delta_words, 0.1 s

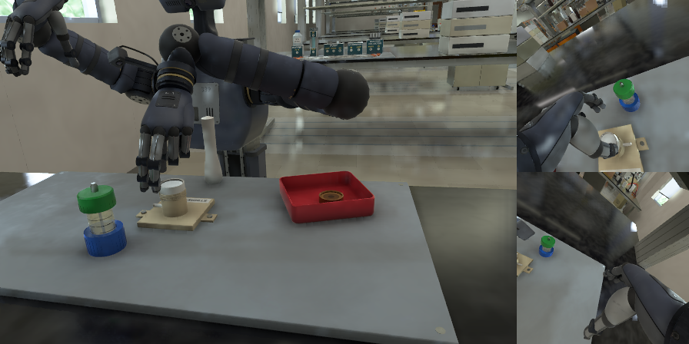R -397 40 755, 0 100 0, -39 0 -92, 96, tips 15 -12 123, 21 106 124, 4 106 125, -13 107 122, -28 104 102. L -176 208 582, -16 99 -2, -3 2 100, 72, tips 15 -4 125, 24 -90 126, 6 -90 126, -10 -40 66, -21 -39 59. Camera 301, -2 35 94, 100 6 0

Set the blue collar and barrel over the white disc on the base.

R right 0 L left 12 down 14 near 30 ccw 3 tipleft 11 open 1t500500500i500500500m500500500r500500500l500500500
